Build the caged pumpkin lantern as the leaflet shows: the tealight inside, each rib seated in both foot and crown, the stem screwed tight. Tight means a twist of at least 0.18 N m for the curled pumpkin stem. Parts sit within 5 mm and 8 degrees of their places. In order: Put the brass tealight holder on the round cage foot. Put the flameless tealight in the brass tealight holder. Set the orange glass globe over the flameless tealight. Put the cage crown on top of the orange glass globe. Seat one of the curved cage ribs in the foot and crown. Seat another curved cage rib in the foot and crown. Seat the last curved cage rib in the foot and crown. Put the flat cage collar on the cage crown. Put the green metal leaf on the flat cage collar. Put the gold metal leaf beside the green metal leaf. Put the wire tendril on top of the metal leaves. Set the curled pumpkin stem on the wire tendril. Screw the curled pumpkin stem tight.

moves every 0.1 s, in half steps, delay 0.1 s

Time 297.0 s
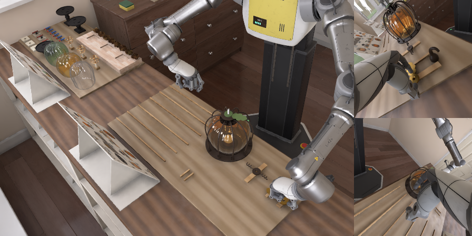C543 R492728540501600503589500454039t513513629i516589630m507547580r489544571e459708628 L568771425501600500564499423018t516474623i517425624m507453580r489457571e624687470

Lt501494499i501505500
Lt500499499i499500500
Lt500495498i500504498m500500499
Lt501494499i501505498m500500497r500500498
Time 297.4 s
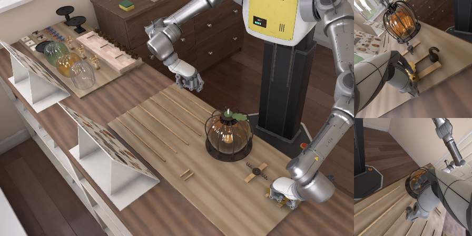C543 R492728540501600503589500454039t513513629i516589630m507547580r489544571e459708628 L568771425501600499564499423013t516470622i518428624m507453580r489457571e624687470

L500496503t500495499r500500497
L500492503t500495499m500500497r500500497
L501486504t500495499m500500497r500499497
L501478504t500494499i500505499
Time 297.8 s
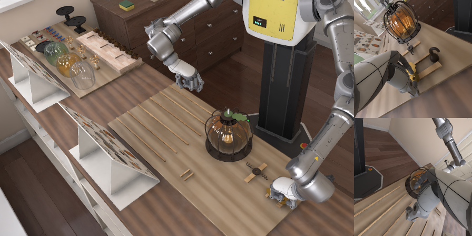C543 R492728540501600503589500454039t513513629i516589630m507547580r489544571e459708628 L568771425501600500564499423012t516469622i518429623m507453577r489456568e624686470

L501464507t500493498i500506498m500500497r500499497
L498450513498502501500t500494498m500500497r500500497
L489434525498510501500t500495499i501506498m500500497r500499497e518458490
L478424542498516501500t500495499m500500497r500499497
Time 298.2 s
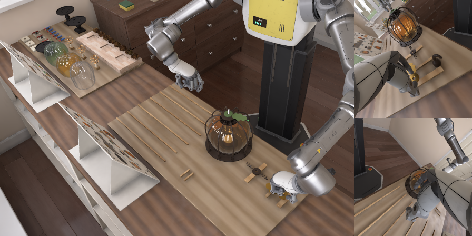C543 R493728540501600503589500454039t513513629i516589630m507547580r489544571e459708628 L567762426500600498563498422011t516469622i518429624m507453573r489455564e630682469

L470422557498520501500t500494498i501507497m500500497
L466426568498524501500t500492498i501508497m500499497r500499498
L465430574500524503500t501491497i502509496r500499498
L465432577501524502500t501489497i502510496m500499498e496462498
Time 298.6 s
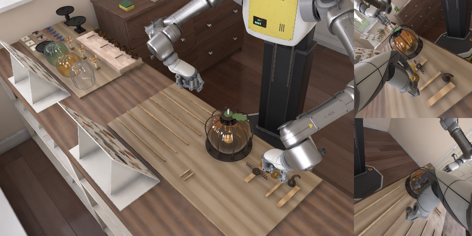C543 R492728540501600503589500454039t513513629i516589630m507547580r489544571e459708628 L560746439499600496549497413012t516469623i518429624m507453569r489454562e636671467

L467432575504520502500t501488496i502511495m500499499
L470432576506514500500t501488496i502512495m500499499
L474432577510508499500t501488496
L474430577512504498500t501488496
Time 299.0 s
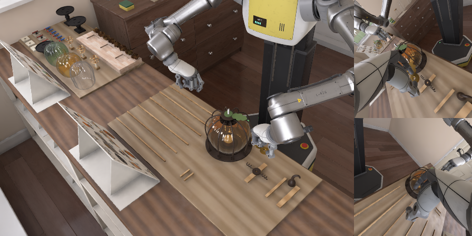C543 R492728540501600503589500454039t513513629i516589630m507547580r489544571e459708628 L553732455498600498538499408012t516469623i518429624m507451568r489453560e637663467

L471438580510500497500t501488496e486470502
L463446583509500498500t501488496
L455456586504504499500t501488496
L449466588502506499500t501488496
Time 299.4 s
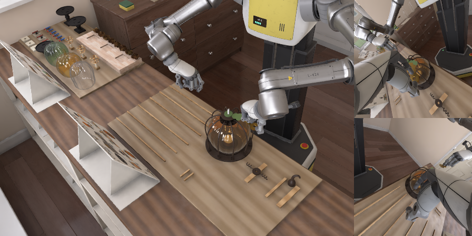C543 R492728540501600503589500454039t513513629i516589630m507547580r489544571e459708628 L546720472500600504537504407012t516469623i518429624m507451568r489453560e636657467

L444478589499510498500t500490497i501510496e446490504
L445486586497512500500t501488496i502511495e436492505
L446496582496512501500t501490497i502510496e434502506
L453508571497512503500t501488496i502511495e438506508
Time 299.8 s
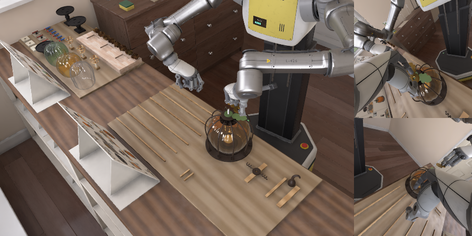C543 R492728540501600503589500454039t513513629i516589630m507547580r489544571e459708628 L534716491501600502530502405012t516469623i518429624m507451568r489453560e625654468

L469520547497508503500t501488496i502512495
L485522526498504501500t501488496
L496514511t501488496
Lt500492498i501509497
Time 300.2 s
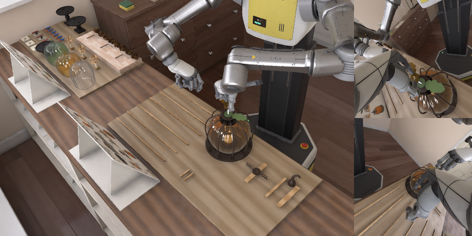C543 R492728540501600503589500454039t513513629i516589630m507547580r489544571e459708628 L527720500501600500525500403012t516469623i518429624m507451568r489453560e616655469

Lt500495499i500506498
Lt500495499
Lt500494498
Lt500494498m500500501
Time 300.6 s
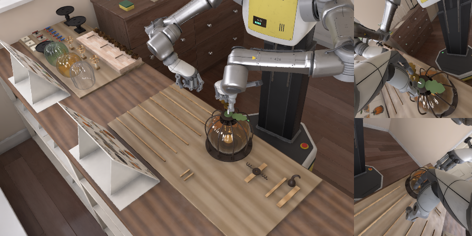C543 R492728540501600503589500454039t513513629i516589630m507547580r489544571e459708628 L527720500500600500525500403012t516469623i518430624m507451568r489453560e616656469

L503498500
L504500499
hold
hold
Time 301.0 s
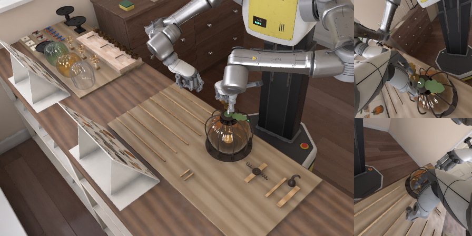C543 R492728540501600503589500454039t513513629i516589630m507547580r489544571e459708628 L528720499500600500525500403012t516469623i518430624m507451569r489453560e616656469

hold
L503502500501502502500
L503506500
L504510499503502503500
L504514499503504503500
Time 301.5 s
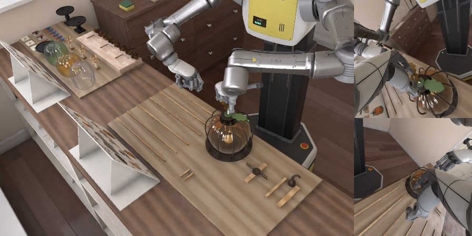C543 R492728540501600503589500454039t513513629i516589630m507547580r489544571e459708628 L528721499499600501524501403012t516469623i518430624m507451569r489453560e616657469

L503514500
L501510502
L501504502t500494498r500500501
Lt500494498
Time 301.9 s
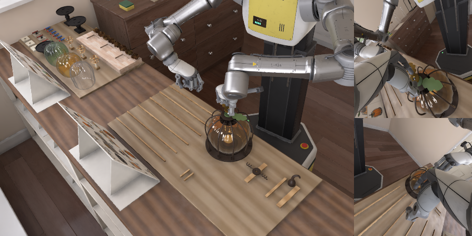C543 R492728540501600503589500454039t513513629i516589630m507547580r489544571e459708628 L528724499498600502522503403012t516469623i518430624m507451569r489453560e616660468

Lt500494498
Lt500495498
Lt500495498
Lt500495498
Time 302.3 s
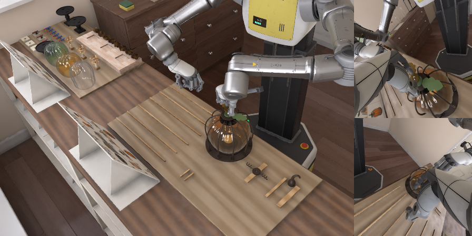C543 R492728540501600503589500454039t513513629i516589630m507547580r489544571e459708628 L528724499498600502522503403012t516469622i518430624m507451569r489453561e616660468

L501500502t500494499
L501506502t500494499
L501512502500500497500t499494499
L501516502502500496500t499495498i501506497
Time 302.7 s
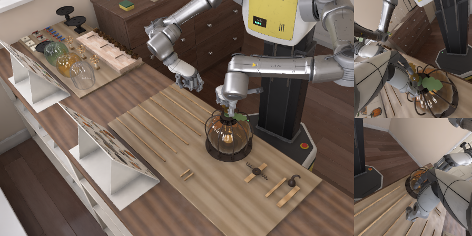C543 R492728540501600503589500454039t513513629i516589630m507547580r489544571e459708628 L528726499499600502522503403012t516469623i518430624m507451569r489453561e616660468

L501516502t499495498
L501510502t499495498
L501504502t500494499
Lt500494499i501505498
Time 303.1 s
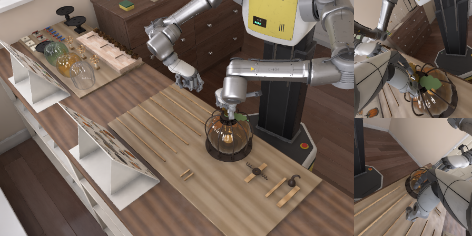C543 R492728540501600503589500454039t513513629i516589630m507547580r489544571e459708628 L528729499500600503522503403013t516470622i518430623m507451569r489453561e615662469

Lt500494499
Lt500494498
Lt500494498
Lt500496499i501504499
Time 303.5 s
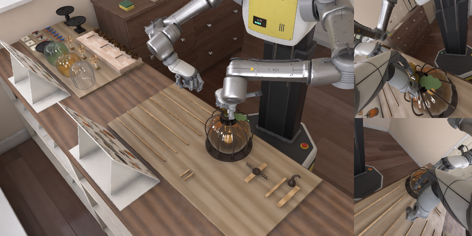C543 R492728540501600503589500454039t513513629i516589630m507547580r489544571e459708628 L528729499500600503522503403013t516469623i518430623m507451569r489453561e615662469

Lt500499500i500502500
L501500502t500501500i500499500
hold
L504498502t500502500
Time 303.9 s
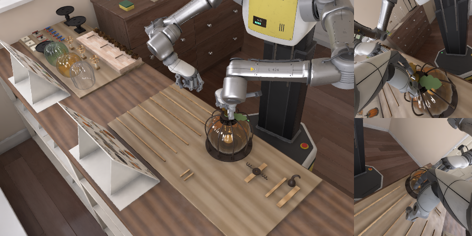C543 R492728540501600503589500454039t513513629i516589630m507547580r489544571e459708628 L527729499500600503522503403013t516470623i518430624m507451569r489453561e615663469

L504496502i500498500
L501492502t499504500i499496500m500501502r500501502
L501480502t499504500m500501506r500502505
L503466500500498500500m500500506r500501506e497480500
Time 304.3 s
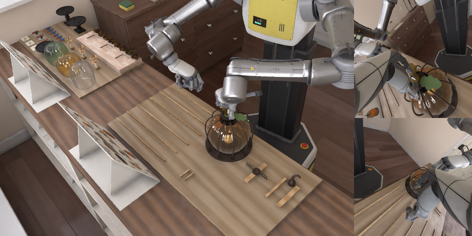C543 R492728540501600503589500454039t513513629i516589630m507547580r489544571e459708628 L528728499500600503522503403017t516472623i518426623m507452570r489454562e615662469

L507454499500488500500i500499500m500500507r500501506e514468498
L513450494497474500500m500501506r500501505
L522462486496458501500
L530476480496444501500r500501502
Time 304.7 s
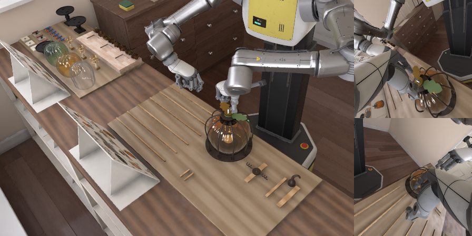C543 R492728540502600503589500454039t513513629i516589630m507547580r489544571e459708628 L529719498500600501536501407020t515475623i517425623m507453579r489456570e619656468

L537488476494438500500
L539496475494436500500e576460504
L542504472494436500500
L547506468494438500500
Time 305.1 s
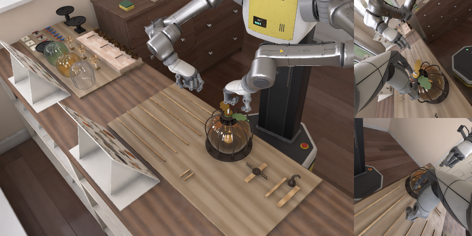C543 R492728540501600503589500454039t513513629i516589630m507547580r489544571e459708628 L537717492501600497574497433020t515475623i517425623m507453580r489457571e636647468

L554514462493440498500
L558522457495442497500
L558536451497444497500
L553546445499446498500
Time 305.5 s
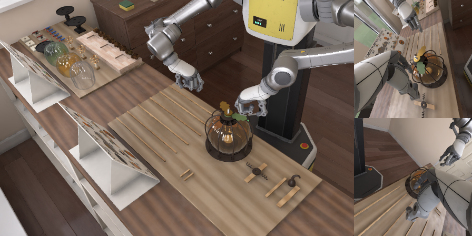C543 R492728540501600503589500454039t513513629i516589630m507547580r489544571e459708628 L548721483505600495596494472020t515475623i517425623m507453580r489457571e652643471

L540558445498446501500
L526566447500444503500
L508572451500444503500
L497576453498444504500
